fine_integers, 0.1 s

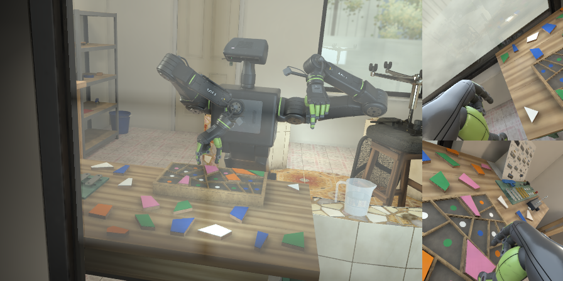R 396 -68 76, 0 -1 -100, 53 -85 0, 35, tips 15 12 125, 15 79 126, 7 44 68, -10 41 60, -22 40 55. L 324 286 244, 0 1 -100, -98 -21 0, 39, tips 15 -10 124, 14 -84 125, 6 -44 74, -10 -40 66, -22 -39 59. Base. Camera 1759 273 559, -93 -23 -28, -25 97 5
39566,-6758,7627,30159,8636,-99,3454,1546,1181,12473,1482,7896,12579,664,4374,6785,-963,4096,6012,-2185,3996,5455,32405,28583,24379,-24418,19713,83,3917,1485,-953,12429,1444,-8390,12548,636,-4351,7401,-992,-4006,6603,-2176,-3938,5915,0,0,0

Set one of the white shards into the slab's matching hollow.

39994,-12687,8840,28781,12205,-462,3784,1552,1067,12453,1482,8196,12579,664,4382,7226,-963,4100,6192,-2181,3998,5729,32397,28419,24428,-24404,19701,97,3922,1482,-963,12431,1446,-8408,12548,637,-4352,7412,-998,-4023,6565,-2158,-3934,5920,-6,16,1
